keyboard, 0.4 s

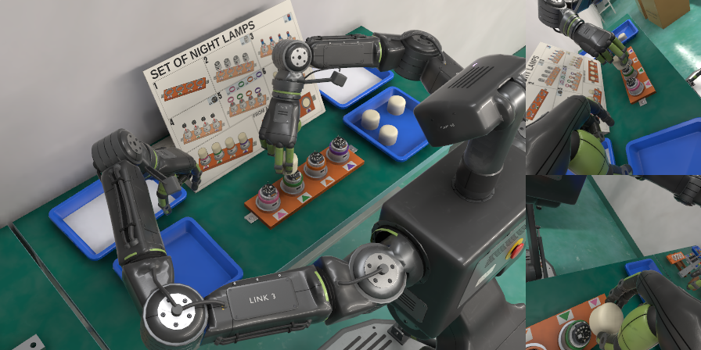R 55 983 921, 1 100 -1, -22 0 -97, 36, tips 16 19 124, 24 69 126, 6 69 125, -10 42 56, -22 42 51. L -154 935 779, 1 100 -1, -62 0 -78, 40, tips 15 -9 124, 15 -84 125, 7 -43 74, -10 -40 66, -22 -39 59. Base. Camera 1106, 0 75 67, 100 0 0

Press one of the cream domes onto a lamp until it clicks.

R> a36 f15 s25 x15 index -1 0 0 L> x1
